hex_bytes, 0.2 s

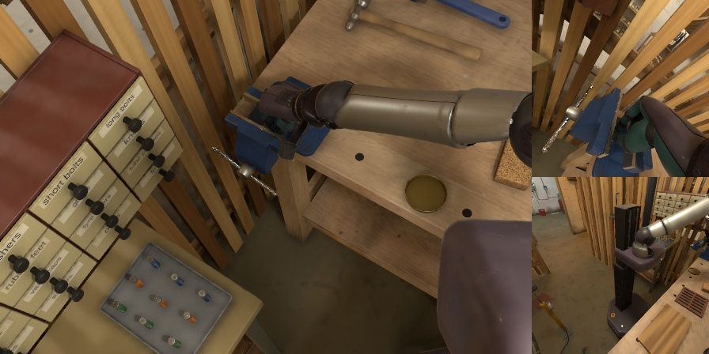R -100 992 557, -11 99 8, -78 -14 61, 0, tips 15 38 124, 17 52 125, 6 44 68, -10 41 61, -21 40 55. Camera 1098, -11 91 41, 99 12 0

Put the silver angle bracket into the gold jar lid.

7D381F73A8027FA837FF6800800800800800800800800800800800800800800800
